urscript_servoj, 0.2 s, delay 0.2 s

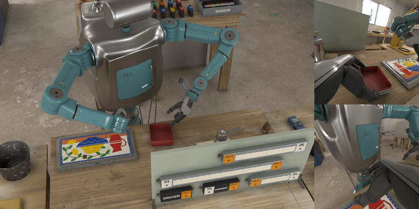R joints 104 47 -119 108 -39 82 129, 266 -208 143, -66 -32 -68, -38 92 -6, 50, tips 15 3 125, 15 92 125, 6 43 74. L joints 93 56 -123 125 6 -6 123, 367 65 89, -32 -69 -65, -91 42 0, 50, tips 15 -2 124, 15 -91 125, 6 -43 74. Torso joints 283. Base. Camera 1487 -682 1381, -64 38 -67, 52 85 -1
servoj([1.8164, 0.8246, -2.0773, 1.8850, -0.6870, 1.4265, 2.2545]) # right
rq_move(123) # right
set_thumb([0.015, 0.003, 0.125]) # right
set_index([0.015, 0.092, 0.125]) # right
set_middle([0.006, 0.043, 0.074]) # right
servoj([1.6152, 0.9856, -2.1468, 2.1783, 0.1095, -0.1026, 2.1452]) # left
rq_move(123) # left
set_thumb([0.015, -0.002, 0.124]) # left
set_index([0.015, -0.091, 0.125]) # left
set_middle([0.006, -0.043, 0.074]) # left
set_torso([0.283])
set_base([0.000, 0.000, 0.0000])

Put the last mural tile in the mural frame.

servoj([1.8737, 1.0929, -2.0946, 1.9757, -0.6522, 1.3580, 2.3631]) # right
rq_move(122) # right
set_thumb([0.015, 0.003, 0.124]) # right
set_index([0.015, 0.091, 0.125]) # right
set_middle([0.006, 0.044, 0.073]) # right
servoj([1.6162, 0.9850, -2.1476, 2.1785, 0.1098, -0.1034, 2.1453]) # left
rq_move(121) # left
set_middle([0.006, -0.044, 0.075]) # left
set_base([0.000, 0.000, -0.0001])
